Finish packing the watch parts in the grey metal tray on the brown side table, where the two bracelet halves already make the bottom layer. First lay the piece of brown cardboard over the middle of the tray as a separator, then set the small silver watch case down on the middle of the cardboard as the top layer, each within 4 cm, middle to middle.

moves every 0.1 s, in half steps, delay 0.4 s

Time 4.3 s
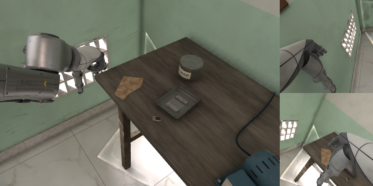C546 R473620384505598521563480575074t509490633i517612634m507547581r490544571e443532278 L330632422500600500484500401104t509510633i525388635m506387635r489387631e270642369

R525522518494554510500e520550564
R508518523489550513500e515540572
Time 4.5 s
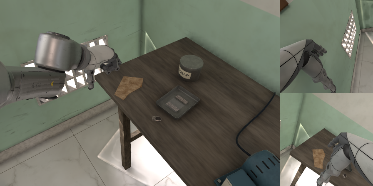C546 R482620387507597524579480558074t509490633i517612634m507547581r490544571e446538281 L330632422499600500484500401104t509510633i525388635m506387635r489387631e270642369

R493516519484544513500e509532575
R480508518483536510500e504522572
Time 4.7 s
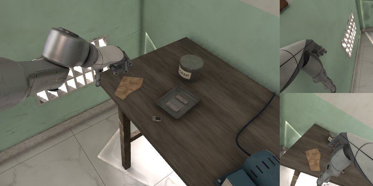C546 R487623389507597522590484540074t509490633i517612634m507547581r490544571e448543285 L330632422499600500484500401104t509510633i525388635m506387635r489387631e270642369

R475500514482530508500e500512571
R474494511483524506500e497506561
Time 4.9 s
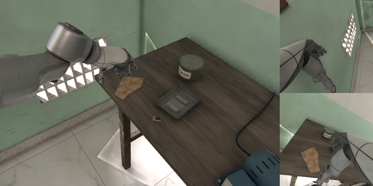C546 R489625391506598518597490524074t509490633i517612634m507547581r490544571e450547291 L330632422499600500484500401104t509510633i525388635m506387635r489387631e270641369

R475490509485518505500e497504552
R478490506488512504500e496502537
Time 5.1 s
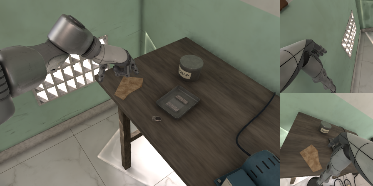C546 R488627392503599512599495512074t509490633i517612634m507547581r490544571e450549298 L330632422499600500484500401104t509510633i525388635m506387635r489387631e270642369

R486492503493508502500e497502529
hold
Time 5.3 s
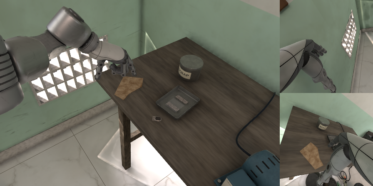C546 R485626394502600506600498503074t509490633i517612634m507547581r490544571e450549304 L330632422499600500484500401104t509510633i525388635m506387635r489387631e270642369

hold
hold
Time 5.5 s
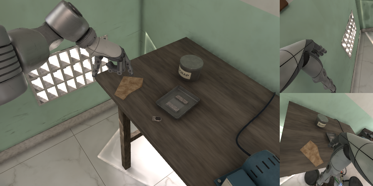C546 R483626394500600502600500498074t509490633i517612634m507547581r490544571e449549307 L330632422499600500484500401104t509510633i525388635m506387635r489387631e270642369

hold
hold
